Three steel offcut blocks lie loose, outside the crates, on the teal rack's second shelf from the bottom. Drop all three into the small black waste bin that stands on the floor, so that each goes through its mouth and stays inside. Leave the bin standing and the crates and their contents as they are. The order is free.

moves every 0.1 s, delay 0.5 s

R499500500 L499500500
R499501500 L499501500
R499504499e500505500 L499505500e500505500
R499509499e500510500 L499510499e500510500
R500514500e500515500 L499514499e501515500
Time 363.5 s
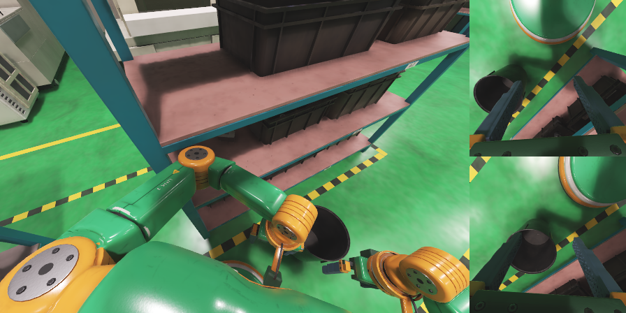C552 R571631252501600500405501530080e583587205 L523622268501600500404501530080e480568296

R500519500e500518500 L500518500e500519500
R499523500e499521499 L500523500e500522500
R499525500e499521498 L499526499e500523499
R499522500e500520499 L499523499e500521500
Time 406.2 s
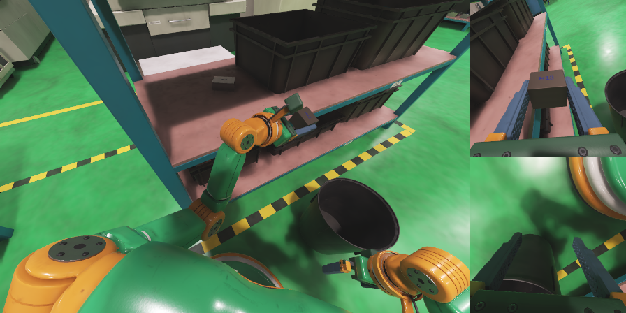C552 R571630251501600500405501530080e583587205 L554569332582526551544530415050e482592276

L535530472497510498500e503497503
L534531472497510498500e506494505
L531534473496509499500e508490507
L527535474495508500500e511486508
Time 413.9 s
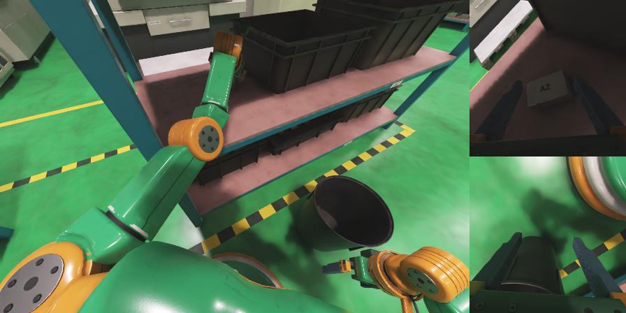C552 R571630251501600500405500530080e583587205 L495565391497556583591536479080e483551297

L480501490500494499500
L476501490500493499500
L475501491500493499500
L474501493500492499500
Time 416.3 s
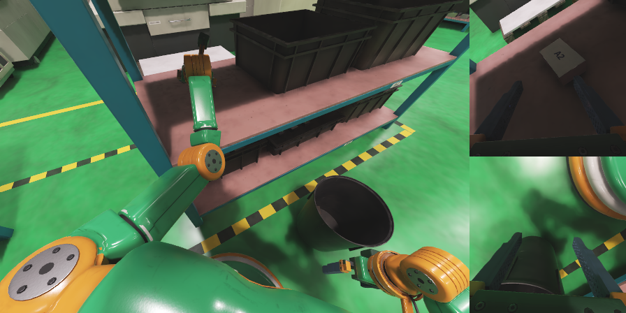C552 R571630251501600500405501530080e583587205 L469569388481551584597522509080e484565294

L496505521506499495500e496486506
L493506518504499497500e494484507
L493505514502499499500e494480508
L491503509501498500500e496479506
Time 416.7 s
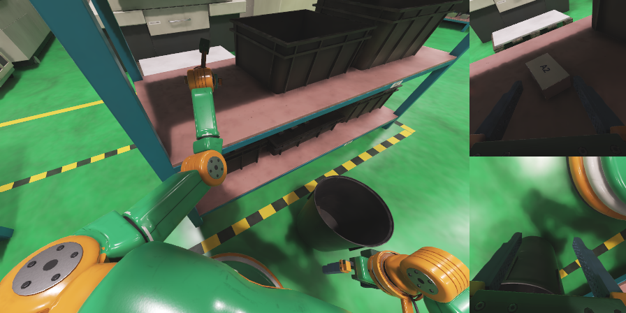C552 R571630251501600500405501530080e583587205 L474570395490539591599507508080e483568294

L492500505500498500500e496482504
L490500501500498500500e498489503
L488499497500498500500e501498501
L488500495500498500500e504502497
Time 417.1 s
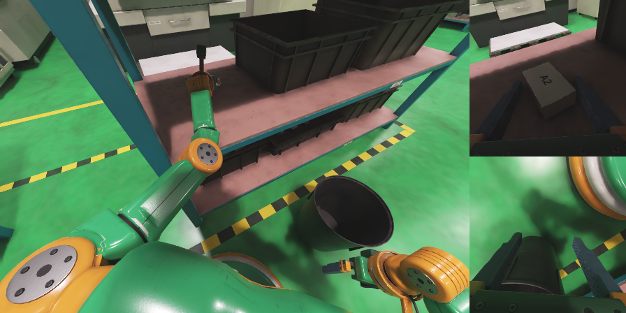C552 R571630251501600500405501530080e583587205 L472572403491534594600501509080e481561297

L490500495500498500500
L494500496
hold
hold
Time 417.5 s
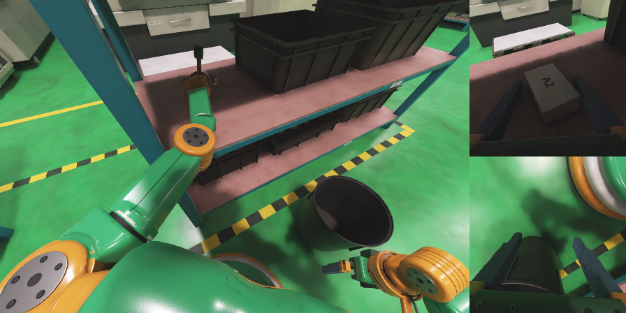C552 R571630251500600500405500530080e583587205 L469572404488534593599501512080e481556298

L499500499500500500460
L499500499500500500460
L499499499500500500460
L499499500500500500460
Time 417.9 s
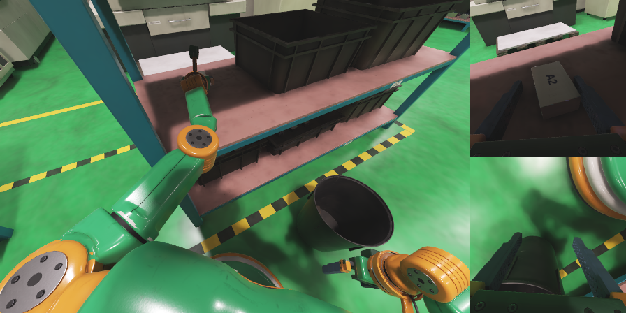C552 R571630251501600500405500530080e583587205 L466572403486534593599501514080e482556297

L500500500501500500490
L499499499500500500490
L499500499500500500490
hold
hold
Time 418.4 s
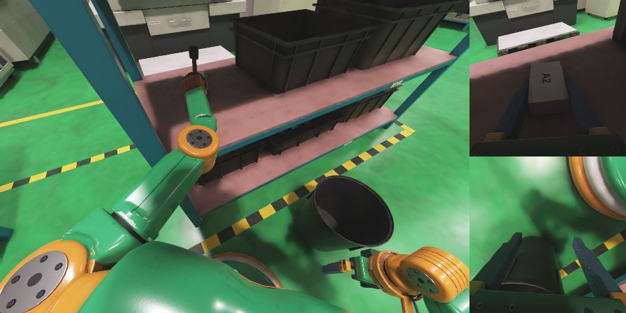C552 R571630251501600500405501530080e583587205 L466572403486534593599501514050e482556297

L500499499
hold
hold
hold
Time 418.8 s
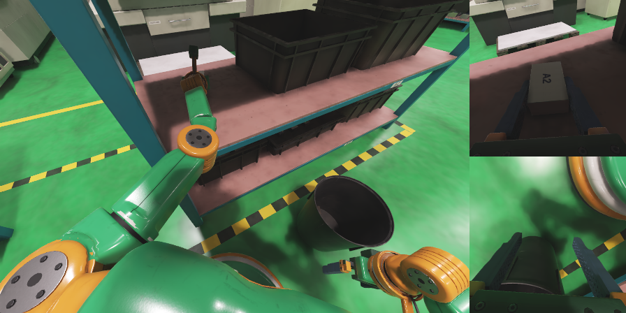C552 R571630251501600500405501530080e583587205 L466572403486534593599501514050e482556297

Le498504501
Le496509502
hold
Le495509501
L501497501502502501500
L502493503504504503500
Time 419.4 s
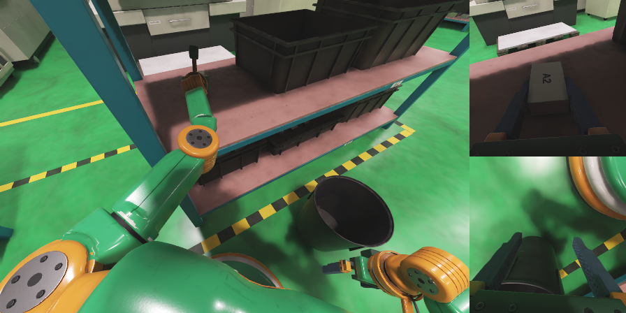C552 R571630251501600500405501530080e583587205 L466572403486534593599501514050e482557297

L503488504507506504500
L505483503509508506500
L508476501509511507500
L511475498507513508500
